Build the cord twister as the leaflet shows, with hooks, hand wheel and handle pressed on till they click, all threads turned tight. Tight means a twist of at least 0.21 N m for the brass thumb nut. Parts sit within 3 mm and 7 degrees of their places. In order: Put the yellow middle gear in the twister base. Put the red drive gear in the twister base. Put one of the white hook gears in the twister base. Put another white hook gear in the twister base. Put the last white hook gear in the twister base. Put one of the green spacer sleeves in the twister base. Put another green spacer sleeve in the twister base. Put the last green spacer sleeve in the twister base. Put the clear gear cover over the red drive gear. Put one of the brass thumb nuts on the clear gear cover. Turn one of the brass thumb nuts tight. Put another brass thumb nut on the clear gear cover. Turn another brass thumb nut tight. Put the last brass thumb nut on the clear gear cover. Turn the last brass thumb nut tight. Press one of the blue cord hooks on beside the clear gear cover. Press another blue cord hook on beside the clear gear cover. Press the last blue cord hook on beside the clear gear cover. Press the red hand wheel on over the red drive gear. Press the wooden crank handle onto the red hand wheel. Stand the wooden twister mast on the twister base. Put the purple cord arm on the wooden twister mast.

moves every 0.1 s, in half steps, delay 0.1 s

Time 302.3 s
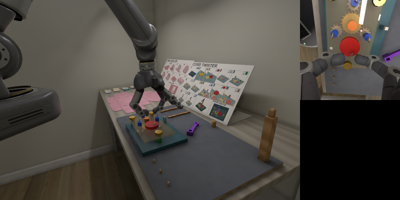C519 R496562390500600500590500543018t500478658i530625657m500519660r470624657e438413380

Rt500460521m500543520
Rt500443516m500558515
Rt500445505m500551504
Rt500466499m500531498
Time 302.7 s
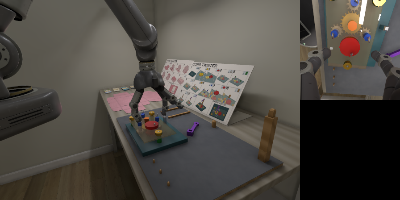C519 R496562390500600500590500543111t500435680i530625657m500569681r470625657e438413380

Rt500481496m500514497
hold
hold
R500502500t500506499m500492500
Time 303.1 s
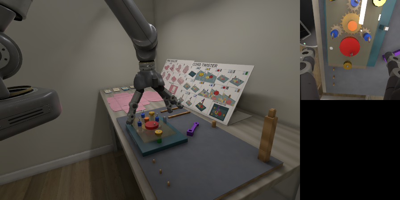C519 R496562390500600500590500543152t500409677i530625657m500590678r470625657e438413380

R500504500t500511499m500488500
R502500501t500511500m500489500
R504492501t500509499m500489499
R507488502500502500500t500508500m500489500
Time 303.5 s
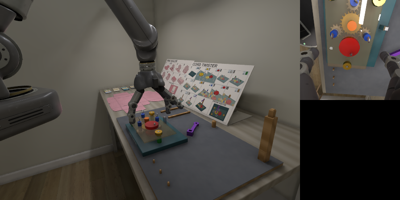C519 R496562391500600500590500543135t500419676i530625657m500578678r470625657e439413380

R511488503500506500500t500507500m500489500
R520490503500508500500t500506500m500488500
R524494503500508500500t500506500m500488500
R528496504500510500500t500507500m500488500
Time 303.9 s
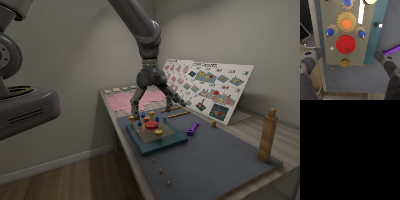C519 R499559391500600500592500539113t500427676i530625657m500564678r470625657e438413380

R533496507500512500500t500508499m500488500
R538498508500514500500t500509499m500488500
R540498507500514500500t500509500m500488500
R542498509499514498500t500509500m500488500
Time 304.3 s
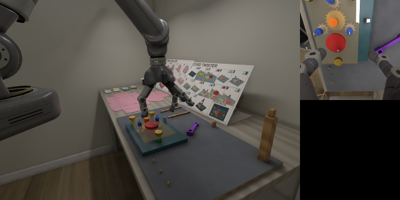C519 R507559393499600500595501530090t500436676i530625657m500549678r470625657e441416383

R542498509499516498500t500510500m500488500
R542498509500516500500t500510500m500488500
R544498508500516500500t500510500m500488500
R546496507502516499500t500511500m500488500
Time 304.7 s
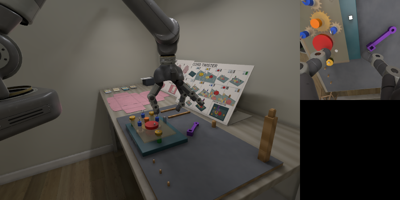C519 R516558395499600500598501518065t500447676i530625657m500535678r470625657e446420386

R544496508501516498500t500512500m500495500e518522518
R544498508499516498500t500512500m500495500
R543498510500516500500t500512500
R544498508500516500500t500512500
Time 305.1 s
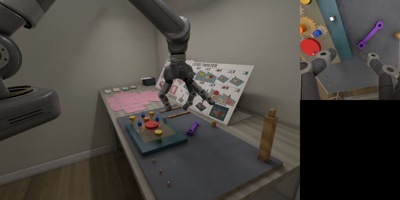C519 R526558397500600500600500506044t500459676i530625657m500526678r470625657e450425390

R543498506500516500500t500512500
R544498508499516498500t500504499i500499501m500493498r500499501
R544498508501516498500t500503500i500500501m500499500r500499500
R542498509502516499500t500505499i500499501m500494499
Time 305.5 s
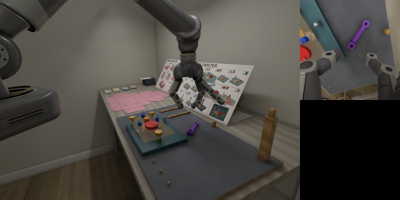C519 R536557399500600500600500493029t500470676i530624657m500522677r470625657e455430393

R544498508500516500500t500512497i500495504m500486495r500496503
R544500508499516498500t500502500i500499500m500500499r500501499
R544502508499516498500i500504496m500507502r500502499
R544504508502516499500t500497501i500507494
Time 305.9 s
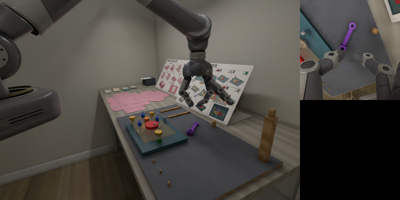C519 R546557401500600500598500481017t500476675i530618663m500516675r470623658e460436395

R544508508502514499500m500506502
R542510509500514500500
R542512509499516498500i500502498
R540518509499516498500
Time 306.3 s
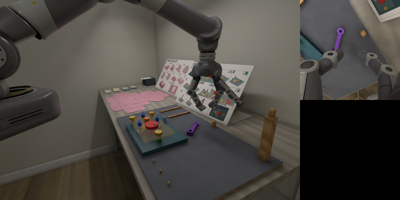C519 R555559402499600500595501469027t500474675i530625657m500524678r470625657e467445396

R538522508502514499500
R533526505502512499500
R528528504499510498500
R520530505499508498500
